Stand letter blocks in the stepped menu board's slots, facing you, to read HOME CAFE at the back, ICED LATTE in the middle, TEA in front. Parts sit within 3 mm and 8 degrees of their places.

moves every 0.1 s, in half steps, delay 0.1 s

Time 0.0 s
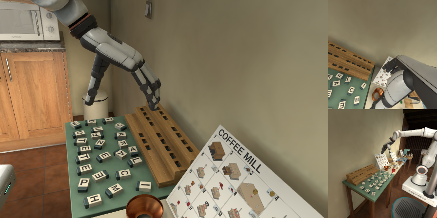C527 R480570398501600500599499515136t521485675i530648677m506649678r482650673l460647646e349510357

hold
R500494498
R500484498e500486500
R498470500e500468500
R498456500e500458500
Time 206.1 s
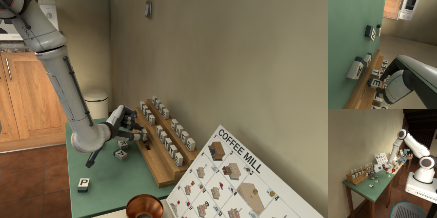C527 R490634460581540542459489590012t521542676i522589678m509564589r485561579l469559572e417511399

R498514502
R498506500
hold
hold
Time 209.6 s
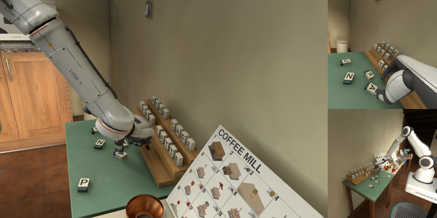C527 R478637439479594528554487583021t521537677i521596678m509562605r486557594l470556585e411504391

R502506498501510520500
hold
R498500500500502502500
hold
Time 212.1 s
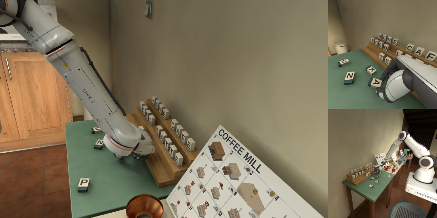C527 R477648440466589531562496579012t522544677i522591678m508562605r486557593l470556584e419513391

R500478502498496490500i501491498m500500495r500500496l501501496
R502466504499492480500m500500495r500500496l501501496
R504464506497486468500r500500496
R508466510496480456500m500500496r500501496l500501497
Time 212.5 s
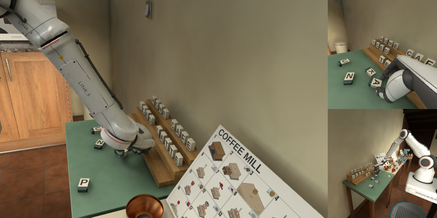C527 R478643440475592529557490581011t522544676i522591678m509562598r486557587l470557578e416509392

R510464512496476446500m500500496r500501496l500501497
R513464515494474440500
R515468515494474440500m500500496r499501496l500501497
R517474515494474440500m500501496
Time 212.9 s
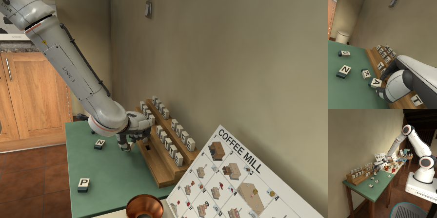C527 R483636443511597523534475591011t522545676i522591678m509562594r486558583l470558575e408501393

R520478513496474440500
R520482513496472438500m500502498r500502498l500501499
R520486511494470436500
R516492511495470434500
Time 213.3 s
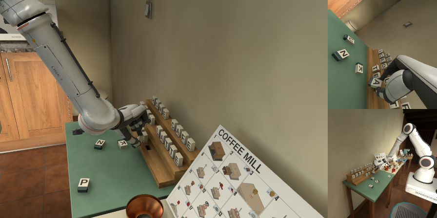C527 R489631446549584525502471596011t522545676i522591678m509564590r486559580l469559573e405498394

R514498509495470432500
R510506504496474438500
R506510500498478446500
R502512500498482458500
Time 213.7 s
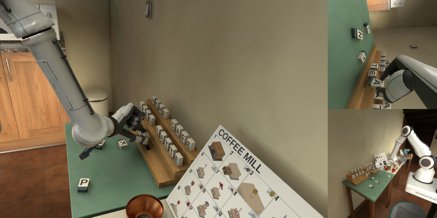C527 R494629448576555534471482594012t522545676i522591678m509564589r486560580l469559572e410503394

R500510498497486470500
R498506498499492482500
hold
hold
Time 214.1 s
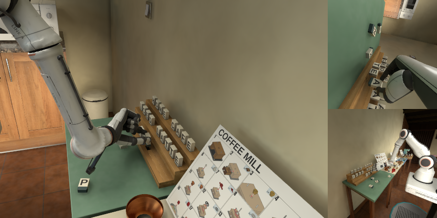C527 R495630448583540540460491591012t522545676i522591678m509564589r486560580l469559572e416509392

hold
R500510500502498502500
R502520500504496502500
R502522500
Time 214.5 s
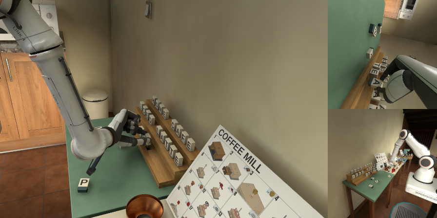C527 R495632448582540541459490591012t522545676i522591678m509564589r486560580l469559572e417509392

R500516500
R498514500
R498514500
hold
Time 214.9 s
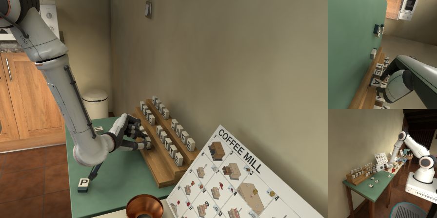C527 R495636449581540542459489590012t522545676i522591678m509564589r486560580l469559572e420514392

hold
R498498500
hold
hold
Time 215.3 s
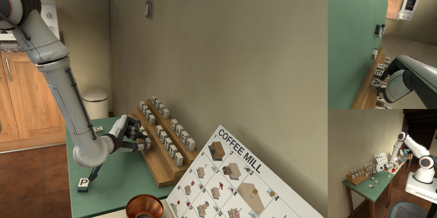C527 R495637449581540542459489590012t522545676i522591678m509564589r486560580l469559572e421515392

hold
Rt500504499i500495499
R500500498t499500500i500499500
Rt500499500i500501500
Rt500498500i500502500
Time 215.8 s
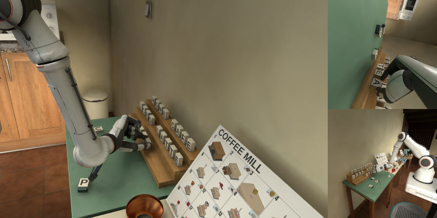C527 R495637449581540542459489590013t521544676i522592678m509564589r486560580l469559572e421515392

R496498494t501498500i500502500
R494496492t500497500i500503500
R484492489t500498500
R476488489t500498500i500501500m500499502r500499501l500499501
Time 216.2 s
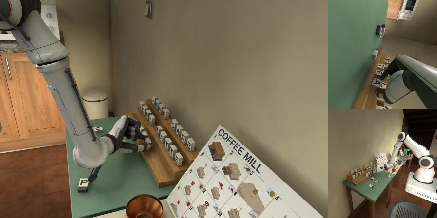C527 R495637448581540542459489590017t522541676i522594678m509564589r486560580l469559572e421515391

R470478487498500500500t500498500m500499507r500500505l501497504
R468464487t500498500m500499508r500498505l500498504
R470440489496500500500t500498500m500500507r500498510l501498508
R472418491494500500500m500501505
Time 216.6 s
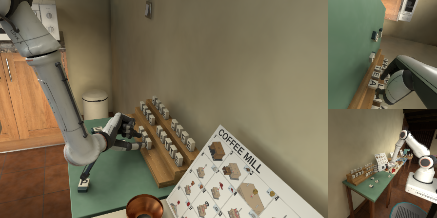C527 R489633445581540542459490591019t521539676i522596678m509563595r486559584l469557576e416509390

R474402495492500502500i499500500m500500503r500499506l501500503
R478394497492500502500m500500503r500500503l500500502
R484404499494500502500m500500503r500500503l500500503
R488418500494500502500m500500503
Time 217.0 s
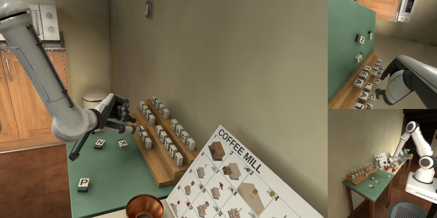C527 R484613444581543539459494591020t521538676i521596678m509563600r486557592l469556581e397493390

R492446502492502500500m500500503
R496466502492502500500l501499501
R498484502m500500502
Rm500499502
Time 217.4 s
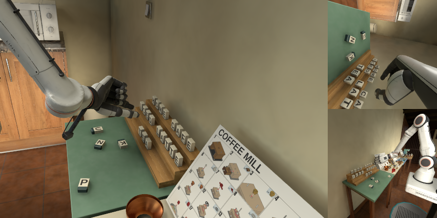C527 R482601444581546536460499592020t521538676i521596678m509563604r486557594l469556584e382485391

hold
hold
hold
hold
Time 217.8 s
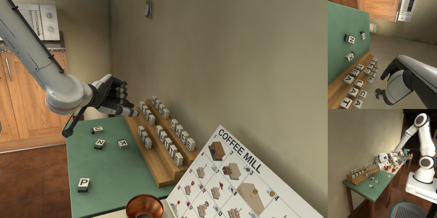C527 R482600444581546536460499592020t521538676i521596678m509562605r486557594l470555585e382485391

hold
hold
hold
hold
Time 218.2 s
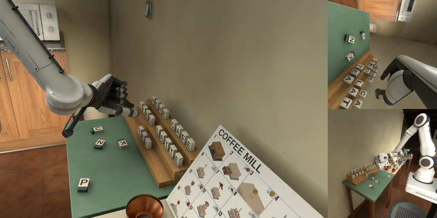C527 R482600444581546536460499592020t521538676i521596678m509562605r486557594l470555585e382485391

done
